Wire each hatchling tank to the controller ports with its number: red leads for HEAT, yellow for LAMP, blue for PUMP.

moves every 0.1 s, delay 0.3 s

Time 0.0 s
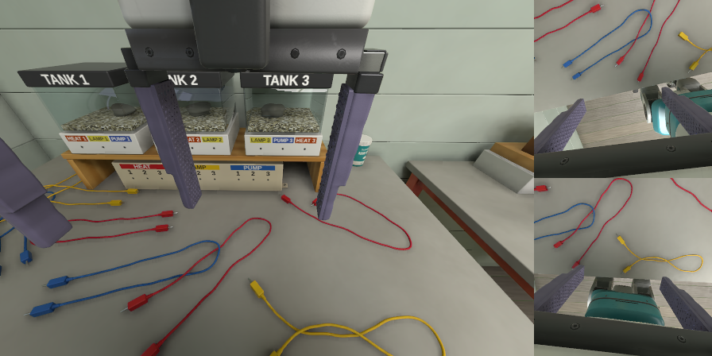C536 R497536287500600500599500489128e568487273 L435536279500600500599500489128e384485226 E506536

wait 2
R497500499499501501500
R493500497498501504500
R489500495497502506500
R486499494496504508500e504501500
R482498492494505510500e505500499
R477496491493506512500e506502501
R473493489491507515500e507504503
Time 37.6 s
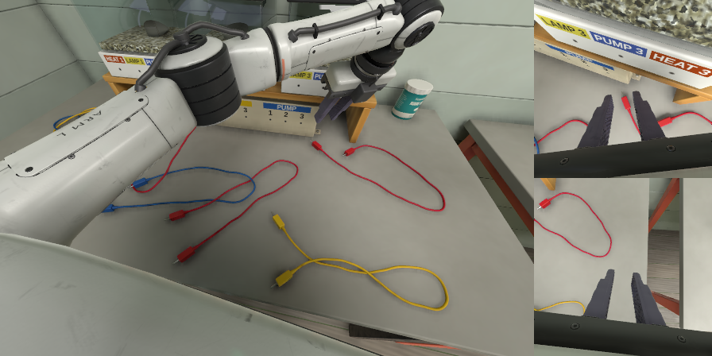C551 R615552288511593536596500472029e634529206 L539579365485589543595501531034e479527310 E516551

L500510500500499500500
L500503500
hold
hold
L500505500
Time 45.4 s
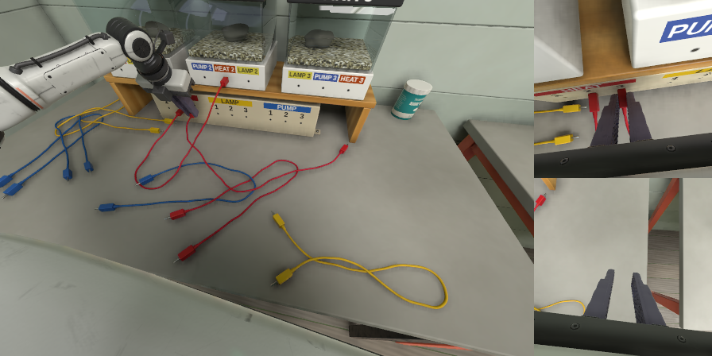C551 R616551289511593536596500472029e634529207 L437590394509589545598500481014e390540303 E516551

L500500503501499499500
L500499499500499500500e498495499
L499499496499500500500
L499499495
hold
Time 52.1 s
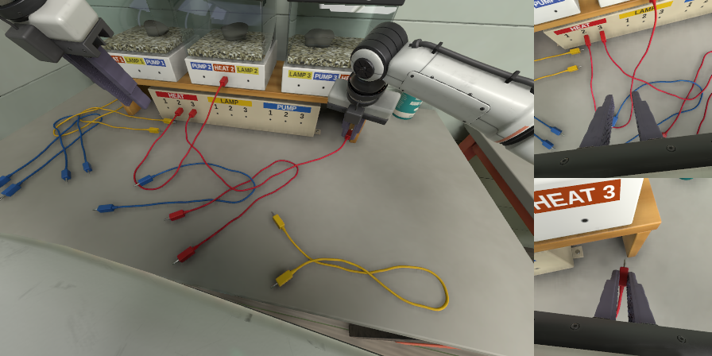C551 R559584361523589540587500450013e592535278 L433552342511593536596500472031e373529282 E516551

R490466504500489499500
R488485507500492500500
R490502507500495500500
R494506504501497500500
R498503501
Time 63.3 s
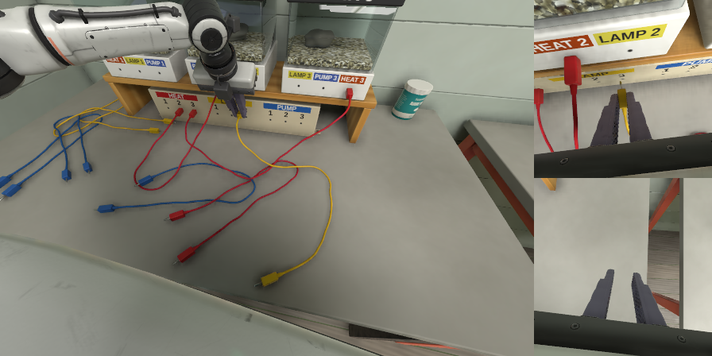C551 R616552288511593536596500472030e634530206 L480580377507589545599500484014e408520312 E516551

L500503500
hold
hold
L502499503
L503499506
L502500506
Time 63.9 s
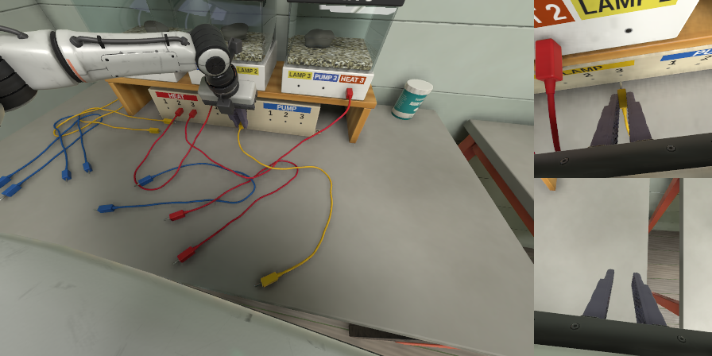C551 R615552288511593536596500472030e634530206 L480590378508589545598500481014e408524313 E516551

L501500506
L501500506501500499500
L502501506
L501500509502500500500
L502500510
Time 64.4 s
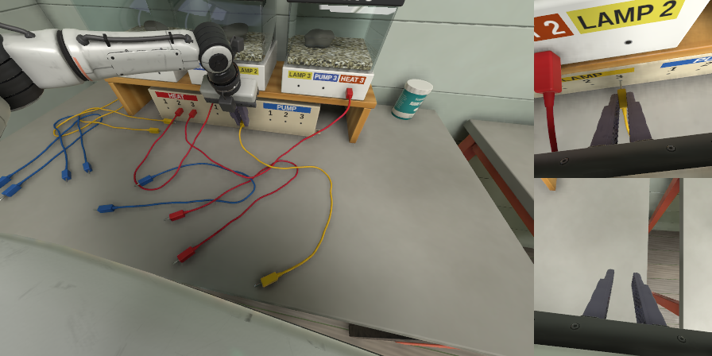C551 R615552288511593536596500472030e634530206 L481590381508589545598500481014e410525314 E516551

L501500508
hold
hold
L502501511502500499500
L503502516503500499500
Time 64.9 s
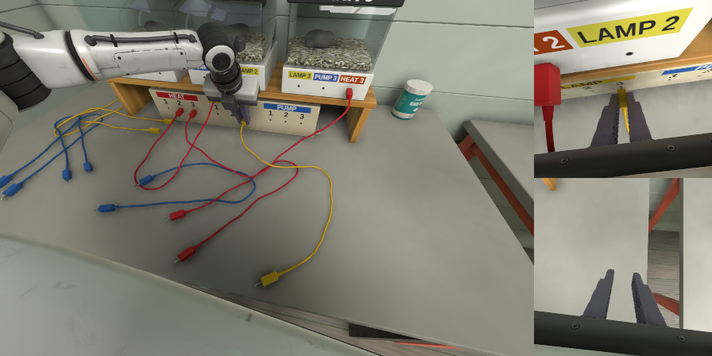C551 R615552289511593536596500472030e634530206 L481590383508589545598500481014e411525315 E516551

L503503518504500499500
L503503518505500499500
L503503519
L503503517
L501502509501500499500
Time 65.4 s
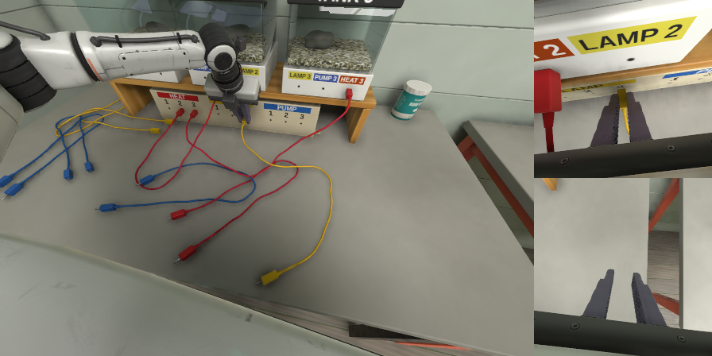C551 R616552289511592537596500472030e634530207 L482590386509589545598500481014e413526317 E516551

L500500502500500500500e499496499
L500499498499500500500e499495499
L499499494498500500500
hold
hold
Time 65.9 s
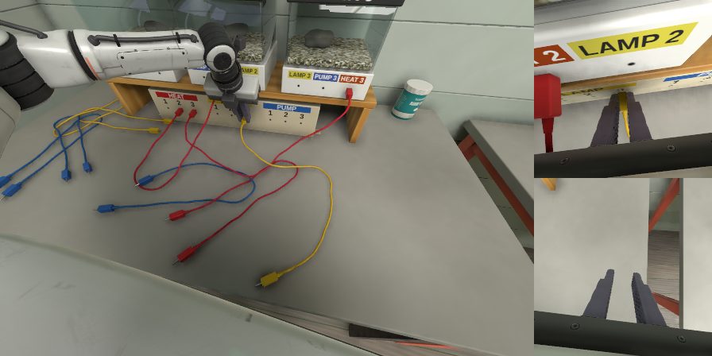C551 R616552288511593536596500472030e634530206 L482590385509588546598500481014e412525315 E516551

hold
L499499494499500501514
hold
hold
hold
hold
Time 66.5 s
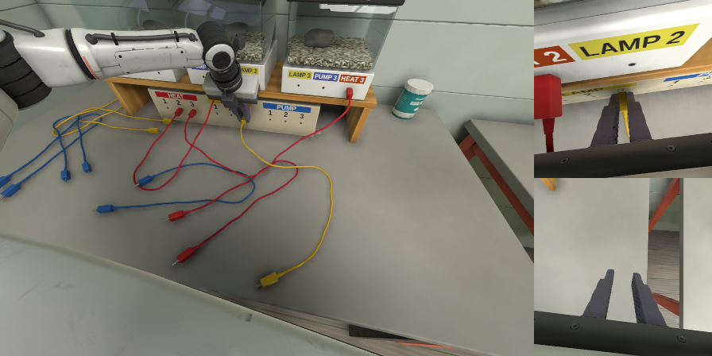C551 R615552288510593536596500472030e634530205 L481590385509588546598500481014e412525314 E516551

hold
hold
hold
L500493499500500500503
L500484498
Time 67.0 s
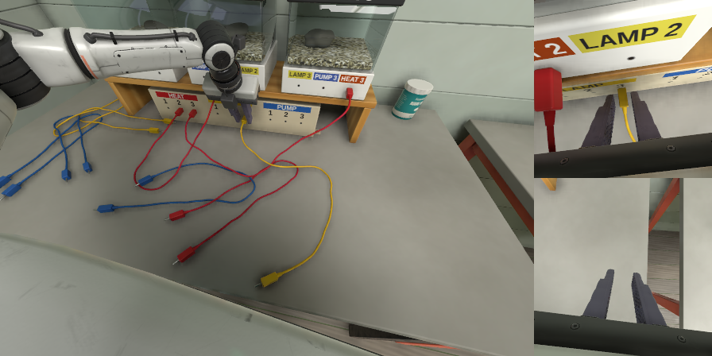C551 R615552288511593536596500472030e634530206 L481590384508589545598500481028e411524315 E516551

L499473496
L499465494
L498458492499501500500e497481495
L495456490e495480493
L489456487499501500500e491482491
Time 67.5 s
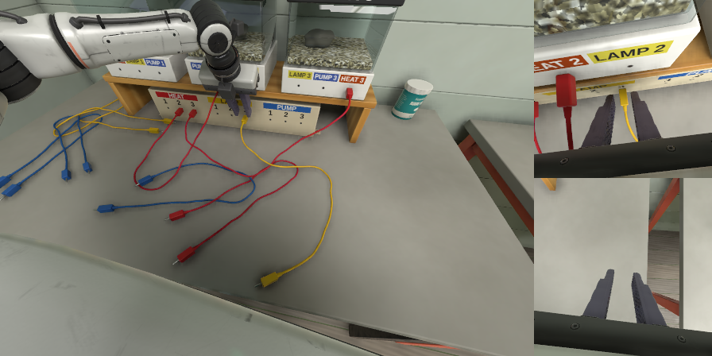C551 R615552288511593536596500472030e634530206 L481581383508589545598500481030e411522314 E516551

L483460482498501500500
L476468478498502501500
L469476475498502501500
L465486472497502500500
L463493471497502501500
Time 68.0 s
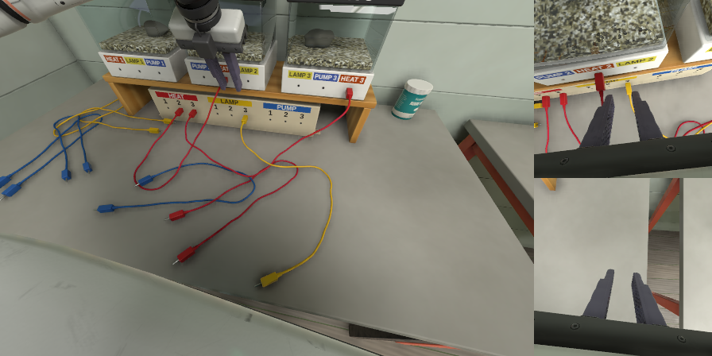C551 R615552288510593536596500472030e634530206 L475558375509590543598500479031e406512310 E516551

L461498472497502501500
L461499472497502501500
L461500471498502501500e470510471
L462500471
L465501472498501501500
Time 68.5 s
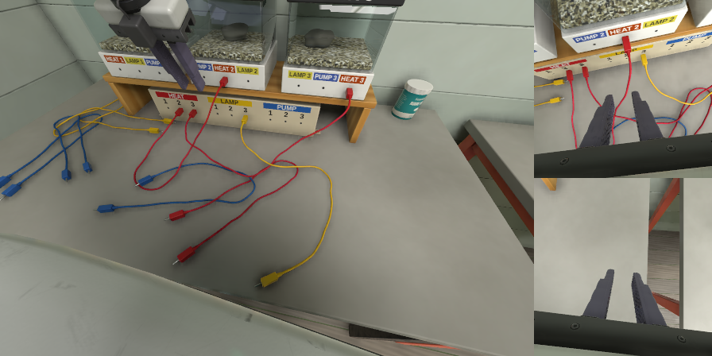C551 R615552288510593536596500472030e634530206 L455552359510592539597500475031e389515298 E516551

L469501475
L477500482
L486500488499500500500
L493501494
hold
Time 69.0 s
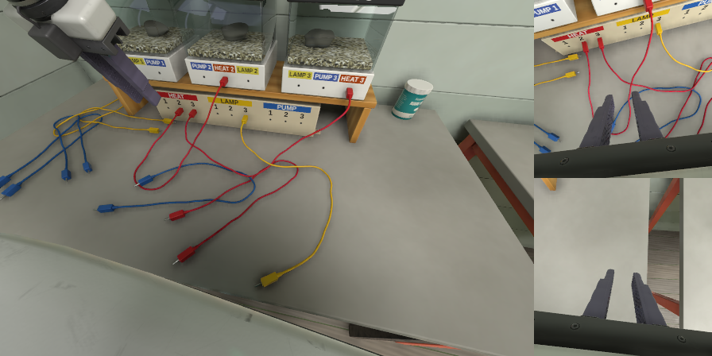C551 R616552288510593536596500472030e634530206 L436551344510592537596500472031e374522282 E516551

L500500500
hold
R499500500
R493502500
R485505501500499500500
R476507502500493500500
R469509502501485500500
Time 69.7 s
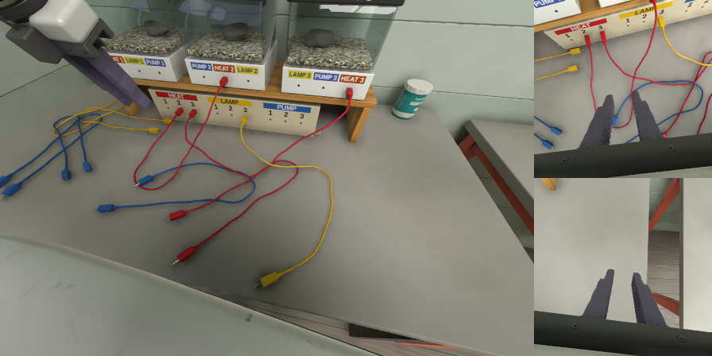C551 R615552288511593536596500472030e634530206 L433552342510593536596500472031e372524279 E516551

R466509502502482500500
R466509502502482500500
R465510502501481500500
R465510502501481500500
R465510503502482501500e500500505
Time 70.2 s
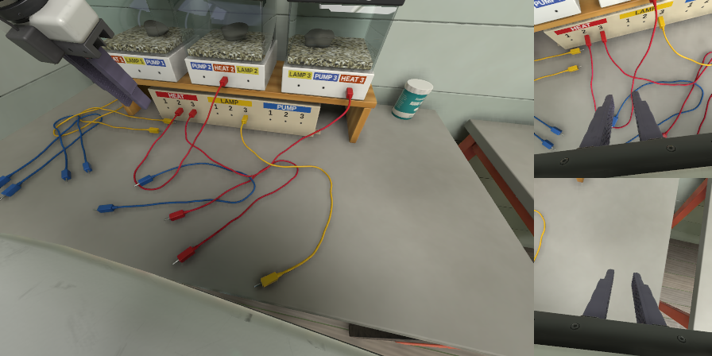C551 R602556289504592539600500490030e634530207 L433552342510593536596500472031e372524279 E516551

R465510503502482501500e500499506
R466510502502482501500
R465510502501482501500
R465510502501482501500
R465510502502481501500
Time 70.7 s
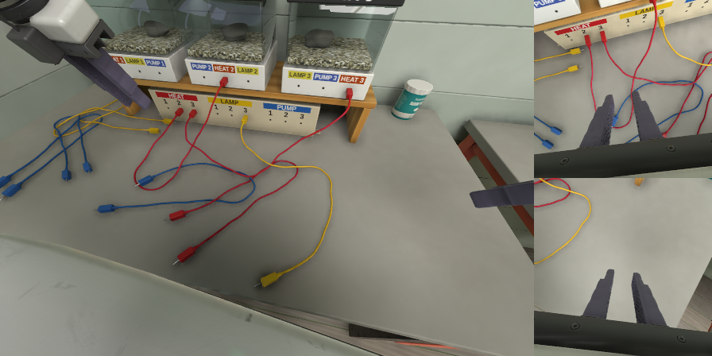C551 R582561291490591541597499525030e634531211 L433552342510593536596500472031e372524279 E516551

R466509501502481502500
R466509499501482502500
R465510497501482501500
R465509496501482501500
R466509494501482502500
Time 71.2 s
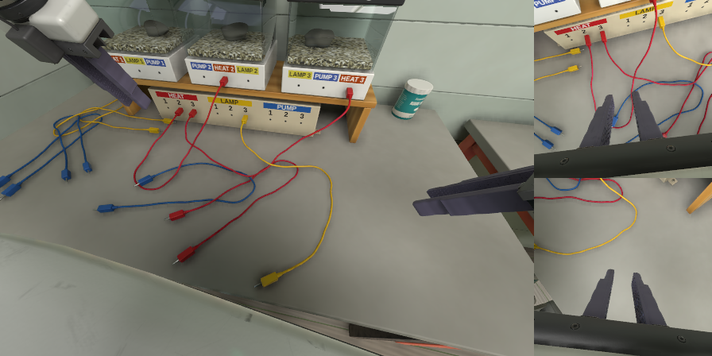C551 R564566292476589538584499555030e633533220 L433552342510593536596500472031e372524279 E516551

R467509492501482502500
R467509491501482502500e494503519
R467508490501482502500e492503521
R467508488501482502500
R468508486501482502500
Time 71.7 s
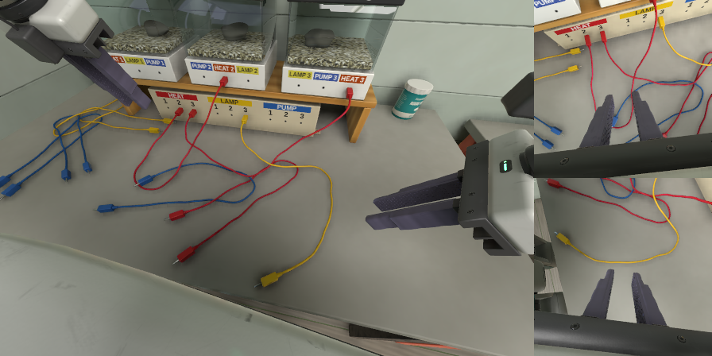C551 R543572289461588527557500582030e630536233 L433552342510593536596500472031e372524279 E516551

R468507485501482502500
R468508484500482502500
R468508485500482502500
R469509485500482502500
R469510485500482502500
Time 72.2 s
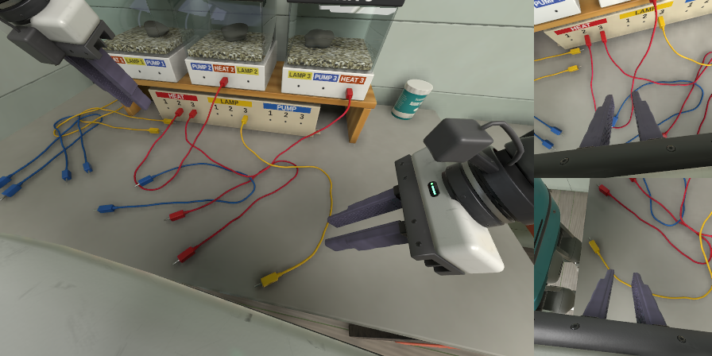C551 R525577282451586513525500597030e625540245 L433552342510593536596500472031e372524279 E516551

R470512486500482502500
R472516487500482502500
R477520489500482502500
R486520494500482502500
R495517498500484501500
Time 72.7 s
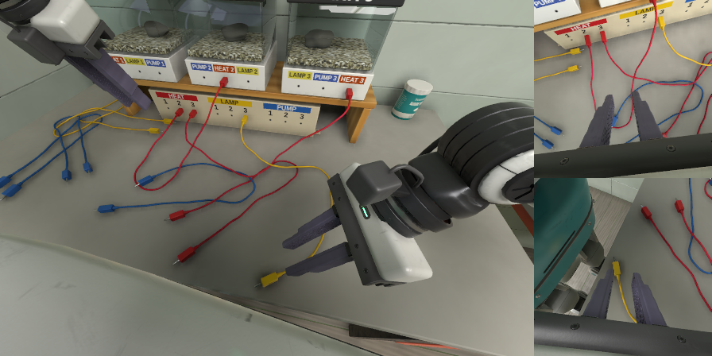C551 R508583273447584494489500599030e614546260 L433552342510593536596500472031e372524279 E516551

R500510499500490501500
hold
hold
R500499501
R500500501
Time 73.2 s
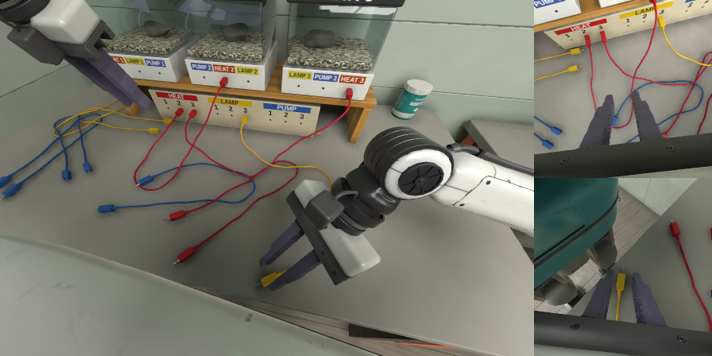C551 R501592270449583478460500592030e606553266 L433552342510593536596500472031e372524279 E516551

R500505500
R500510500
R500514500e501503498
R500517500500501499500
R500515500
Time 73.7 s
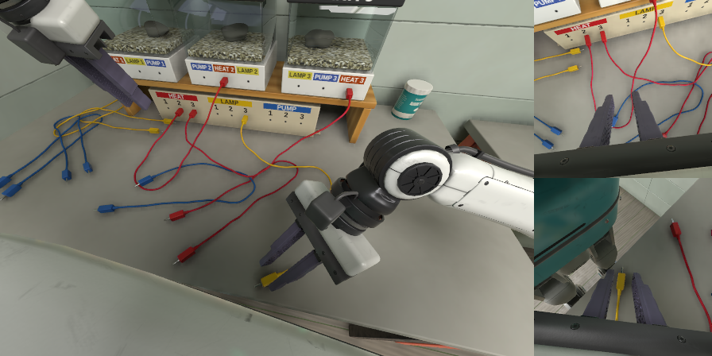C551 R501592270449583478460500592030e606554266 L433552342510593536596500472031e372524279 E516551

R500512499
R501507500
hold
R500500500
R500500500500500500470
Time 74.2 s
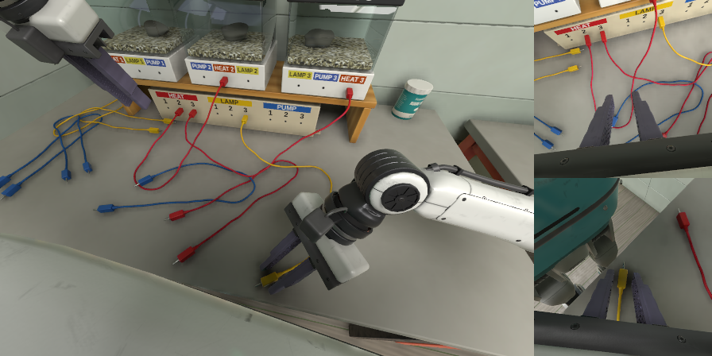C551 R501600270449583478461500592030e606556264 L433552342510593536596500472031e372524279 E516551

hold
hold
hold
hold
hold
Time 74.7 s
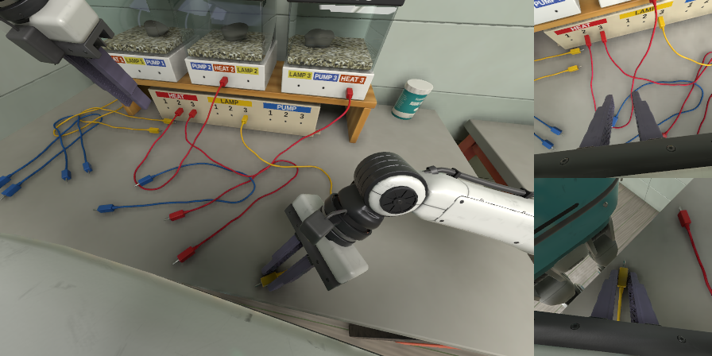C551 R501601270449583478461500592014e607557264 L433552342510593536596500472031e372524279 E516551

R500493503500507500500
R501486508500515500500
R503478513500518500500
R504471518500517501500
R503468519500517501500
R503467520500517500500
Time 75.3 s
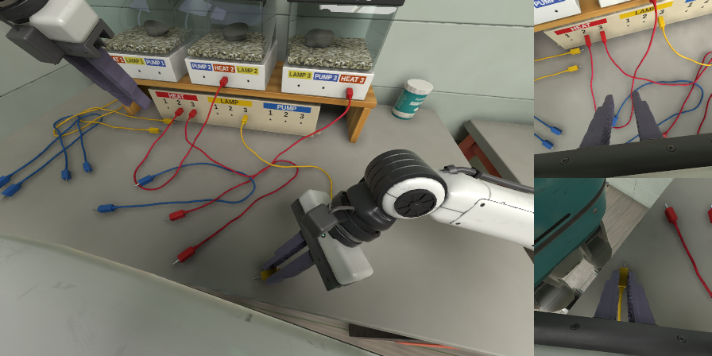C551 R501597272446583486475500597013e608555263 L433552342510593536596500472031e372524279 E516551

R504467520500517500500
R504467520500517500500
R503467520500518500500
R503468521500518500500
R504470523500517500500
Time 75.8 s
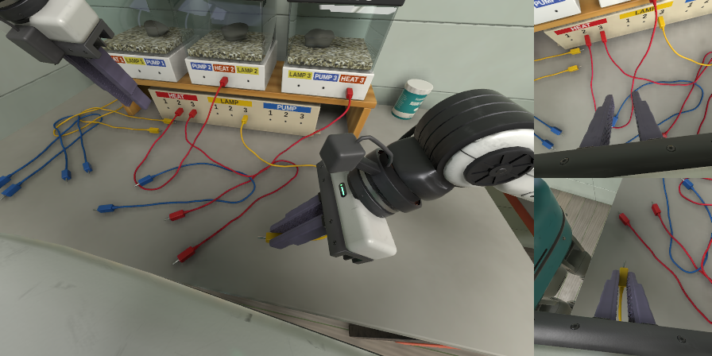C551 R504578283444583505508500600013e611545263 L433552342510593536596500472031e372524279 E516551

R505471525500517501500e496476503
R505474527500517501500e495476503
R505477530500517500500
R506482534500518500500
R507486536501518500500
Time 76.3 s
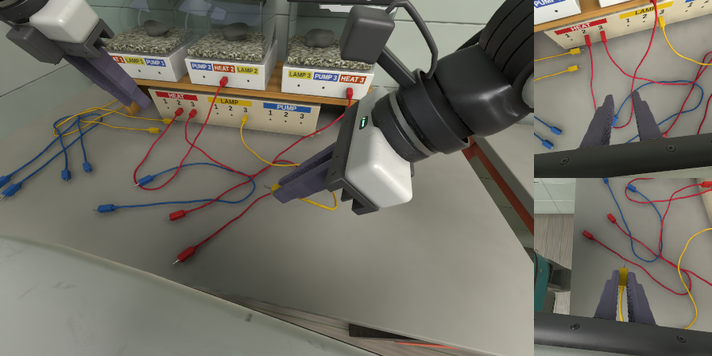C551 R506561296449583523541500591013e610532266 L433552342510593536596500472031e372524279 E516551

R507490536501517500500
R507494537501517500500
R507497538501518500500
R507499538500518500500
R507499538500517500500
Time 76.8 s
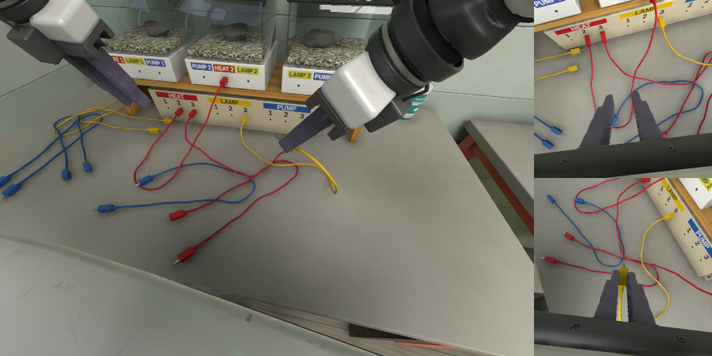C551 R509553313458583537566500575013e605524269 L433552342510593536596500472031e372524279 E516551

R508500538501517500500
R507500538501518500500e483492509
R507500538501518500500e481490509
R507500538501517500500
R507501538501517500500
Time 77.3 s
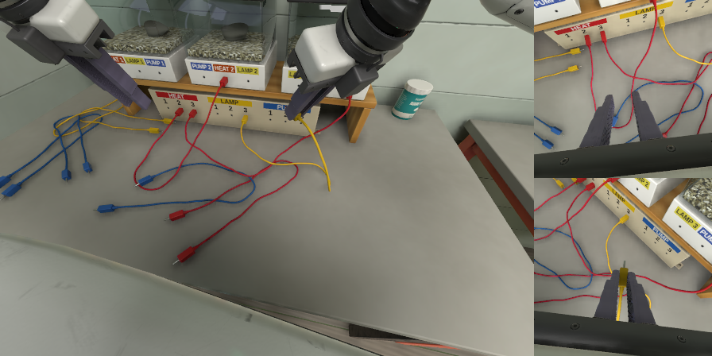C551 R513553337474583550589500545013e597520274 L433552342510593536596500472031e372524279 E516551

R507502538501517500500
R507504537501517500500
R507508535501518500500
R506513532501518500500
R504515522501517500500
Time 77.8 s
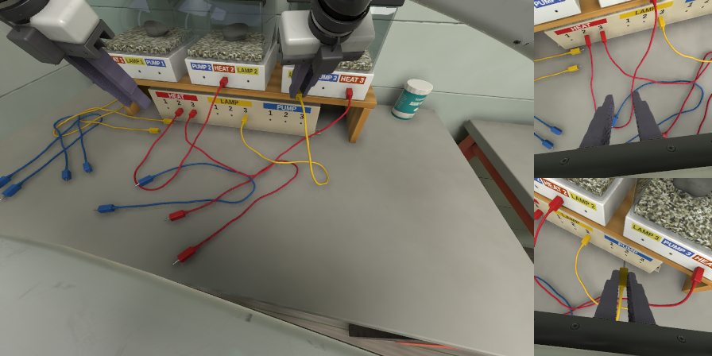C551 R517554358492583556599500513013e585517280 L433552342510593536596500472031e372524279 E516551

R502514511501516500500
R500509504501510500500
hold
hold
hold
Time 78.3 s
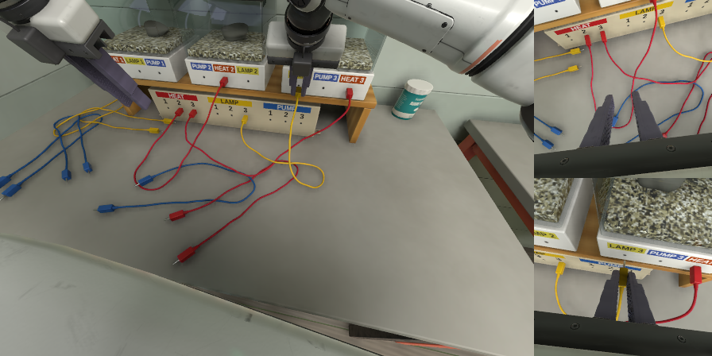C551 R520560370510582556598500481013e570518284 L433552342510593536596500472031e372524279 E516551

R500500503
R500500506
R500500507e495497500
R500500506
R501499506501500499500
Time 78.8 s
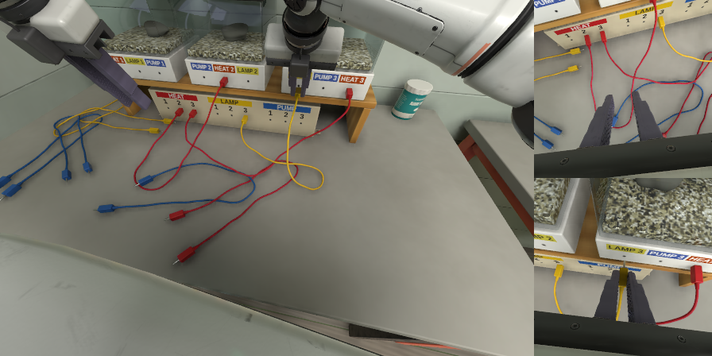C551 R520561371511582556598500480013e568519285 L433552342510593536596500472031e372524279 E516551

R501500507
R502500509502500500500
R502500509
R502499508
hold
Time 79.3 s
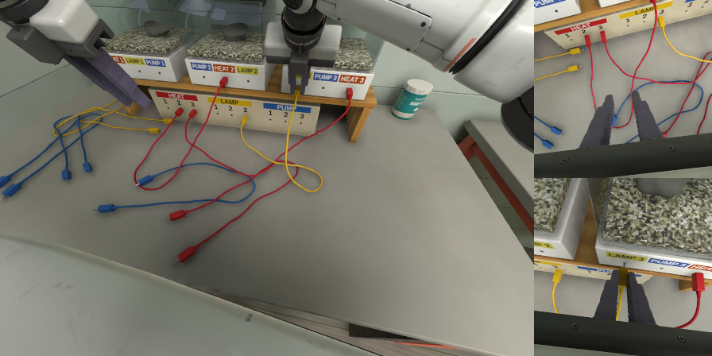C551 R520561375512582556598500480013e565518285 L433552342510593536596500472031e372524279 E516551

hold
R503501511503500499500
R504502516
R505503518504500500500
R505504519505500500500
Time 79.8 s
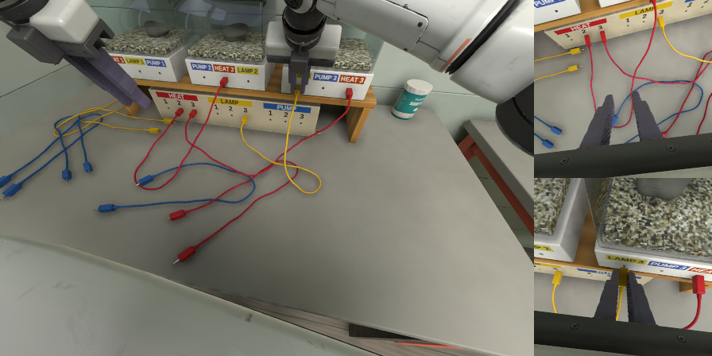C551 R520561376511582556598500481013e564519285 L433552342510593537596500472031e372524279 E516551

hold
R505504517
R503503511502500500500
R502501505501500500500
R501501500500500501500
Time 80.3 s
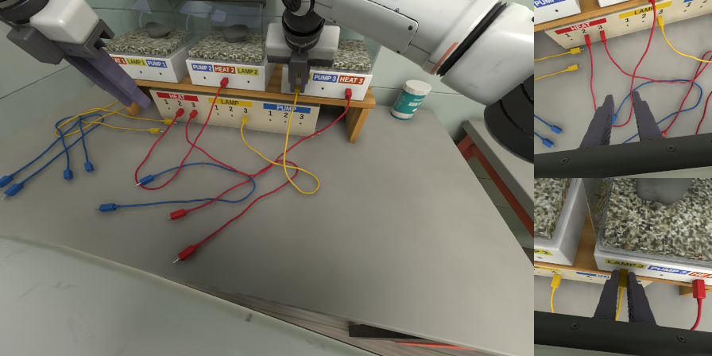C551 R521561379512581557598500481014e563520287 L433551342510592537596500472031e372524280 E516551

R500500497
R500500497499500500500
R500500497
hold
hold
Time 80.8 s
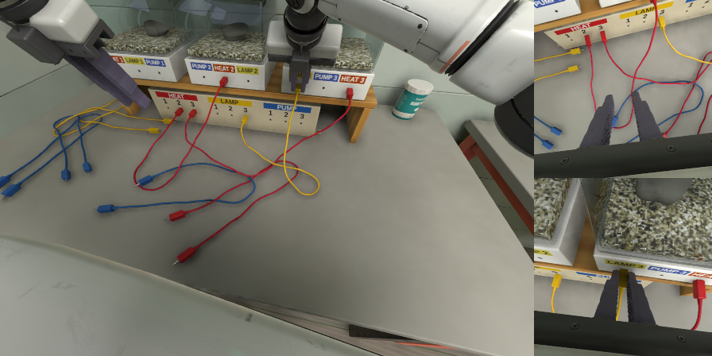C551 R521561377511581557598500481013e565519285 L433552342510593536596500472031e372524279 E516551

R500500497499500500514
hold
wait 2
R500500499
hold
hold
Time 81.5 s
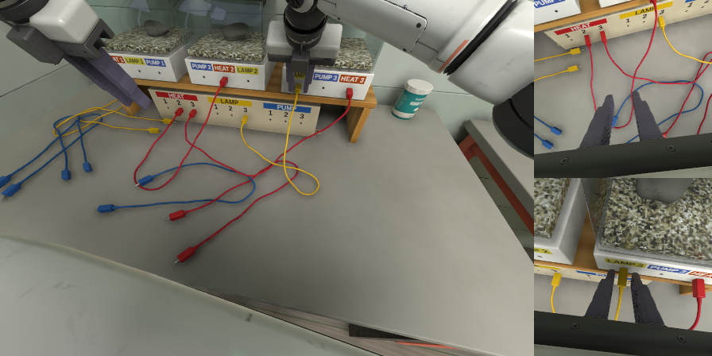C551 R521561377511582556598500481027e564519285 L433552342510593536596500472031e372524279 E516551

R499493496
R500485490500500500503
R508480481500501500500e518486494
R517479472
R528485466499500500500
R535492465498500500500
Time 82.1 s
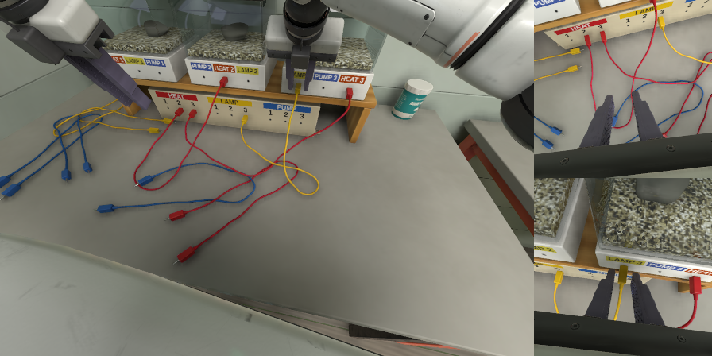C551 R521558374511582556598500481027e566517285 L433552342510593536596500472031e372524279 E516551

R539497465497501501500
R540500465497501501500e544500479
R540501465497501500500
R541502465496502500500
R541502465496502501500
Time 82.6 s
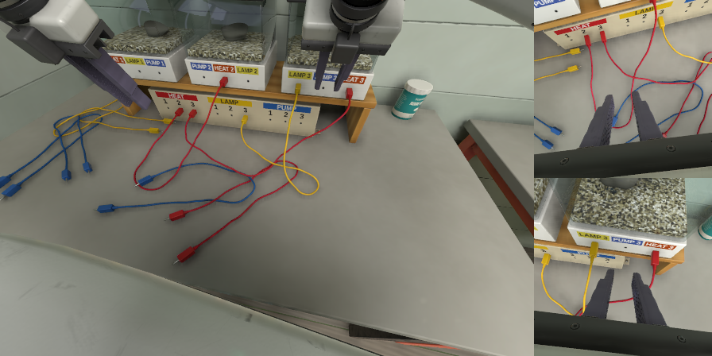C551 R536550357511583555598500480030e588514277 L433552342511593536596500472031e372524279 E516551

R541502466495502501500
R541502466495502501500e532503469
R541502465495502501500
R541501465495502501500
R540501466495501500500
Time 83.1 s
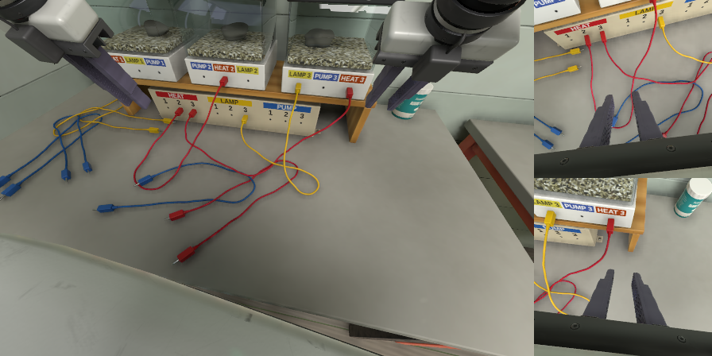C551 R558550338511586550597501477030e609516263 L433551342511593536596500472031e372524279 E516551

R540501466495501500500
R540502466495502501500
R540501466496502501500
R541501466497502500500e515506456
R540501465497501500500
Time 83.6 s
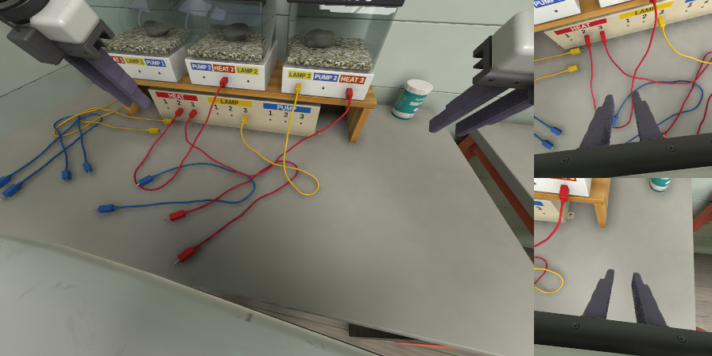C551 R581551318511590543597500475030e625520243 L433552342511593536596500472031e372524279 E516551

R539500466497501501500
R537500468
R533501470498501500500
R525500477
R517500485
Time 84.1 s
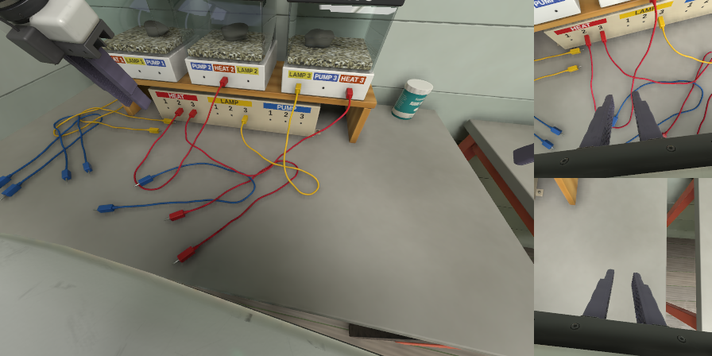C551 R603552299510592538596501472030e633525218 L433552342511593536596500472031e372524279 E516551

R508500493
hold
R500500500
hold
E502500
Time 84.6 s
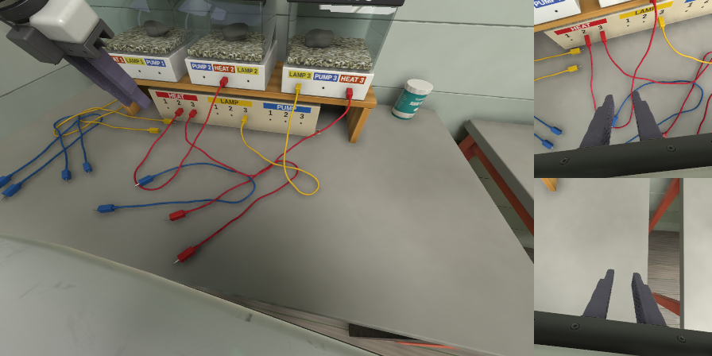C551 R615552288510593537596500472030e633528204 L433552342510593536596500472031e372524279 E516551

E517499
E545497
E579495
E608493
E625492
E626492
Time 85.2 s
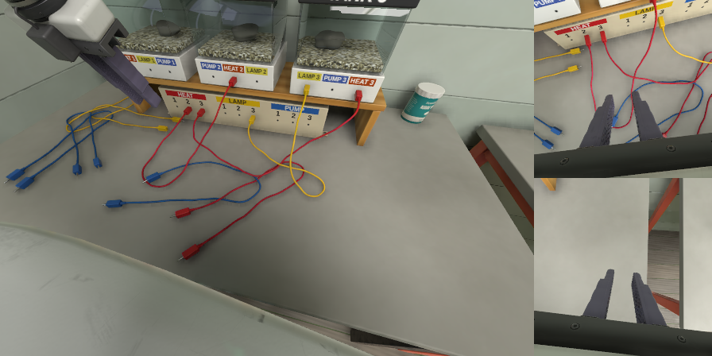C551 R619552280513593535594500465030e631528195 L441552346513593536594500466031e376524288 E520551

E612493
E583495
E548497
hold
hold
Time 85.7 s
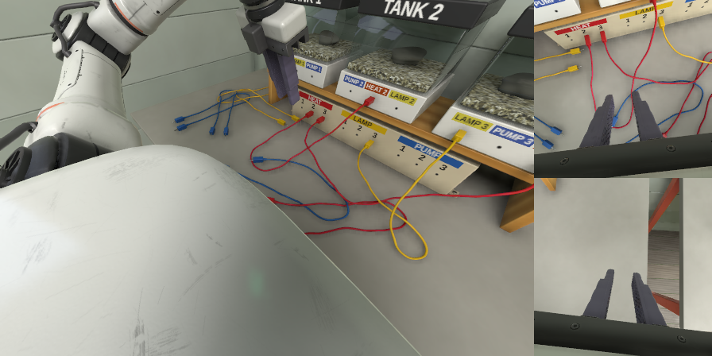C549 R625553200532593521555500417030e585529124 L520553358531593521556500417031e433525349 E556549

hold
hold
hold
hold
hold
B500500504
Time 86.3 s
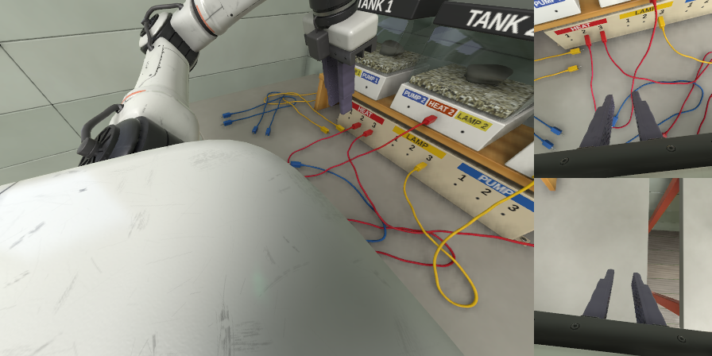C548 R618553179535593515541500409030e566529111 L541553353534593516541500409031e453525358 E566548

B499500511
B499500517
B499500523
R500500501 B499500529
B498500536
L499500501 B498500541
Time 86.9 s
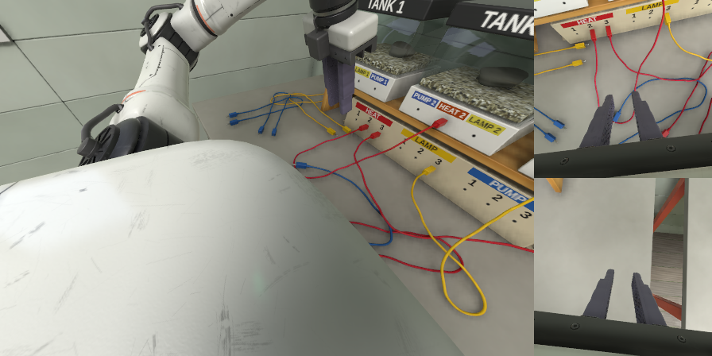C548 R618553179535593515541500409030e565529111 L541553353534593516541500409031e455525359 E566548

B497500547
R501500501 B497500552
B497500557
L499500500 B497500561
B497500565
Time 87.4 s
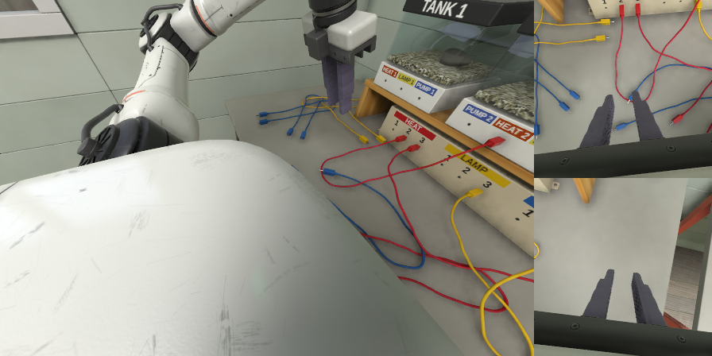C548 R618553180534593515541500409030e564529110 L541553353534593516541500409031e456525359 E566548

B496499569
B496499572
B496500575
B496500578
B496500580
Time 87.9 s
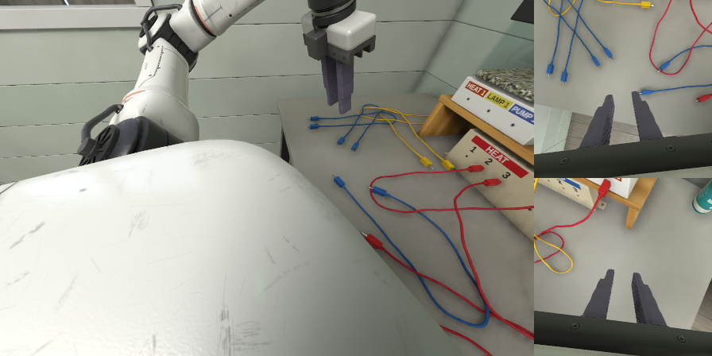C548 R618553180534593515541500409030e564529109 L541553353535593516541500409031e457526359 E566548

B496500581
B496500582
B495499582
B495499582
R499500500500500500500 B496500582
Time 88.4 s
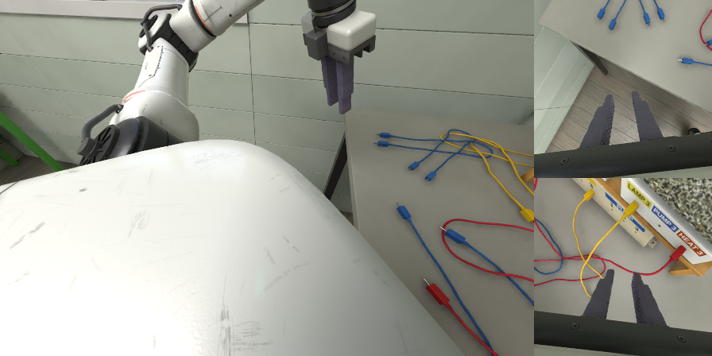C548 R618553180534593515541500409030e563529109 L541553353535593516541500409031e457526359 E566548

B496500581
B496500579
B496500577
R500499499 B496499575
B496499572
